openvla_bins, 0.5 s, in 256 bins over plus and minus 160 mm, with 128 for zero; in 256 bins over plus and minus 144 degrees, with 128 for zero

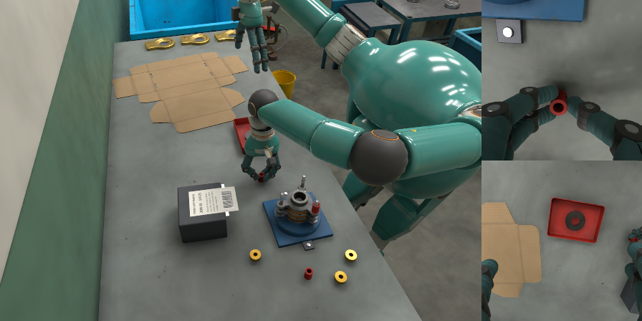R 23 -292 935, 1 72 70, 41 63 -66, 126, tips 0 -75 146, 12 74 147, -12 74 147. L 55 40 943, 1 72 70, -97 16 -15, 7, tips 0 12 145, 12 -12 146, -12 -12 146. Base. Camera 715, -1 -72 -70

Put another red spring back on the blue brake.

128 128 128 128 128 128 255 128 128 128 128 128 128 128 128 128 139 86 72 128 128 128 0 128 128 128 128 129 128 128 129 128 128 128 128
